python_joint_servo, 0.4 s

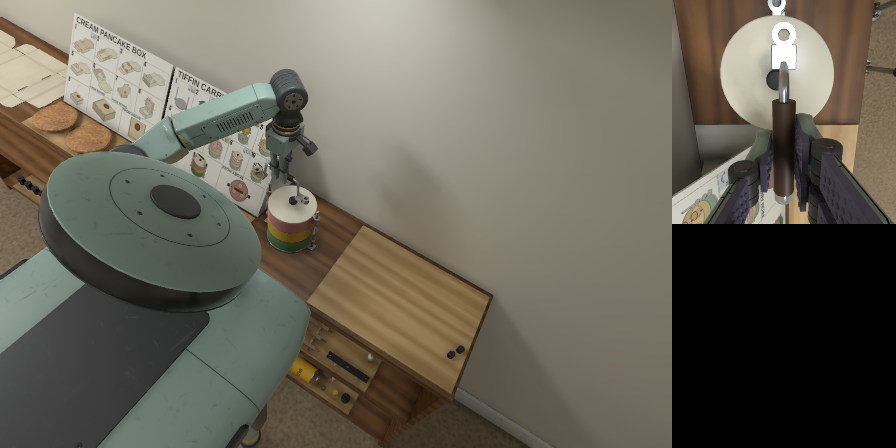R joints -81 113 60 107 57 110 52, 585 136 259, 0 1 -100, -100 0 0, 15. Torso joints 553. Base. Camera -34 -275 1037, 57 21 -79, 52 -84 15
arm.servo_j([-1.422, 1.978, 1.041, 1.874, 1.001, 1.912, 0.913])
arm.gripper.move(0.015)
torso.move(0.553)
base.move(0.000, 0.000, 0.000)

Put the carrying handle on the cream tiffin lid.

arm.servo_j([-1.359, 1.991, 1.069, 1.915, 0.988, 1.857, 0.825])
arm.gripper.move(0.008)
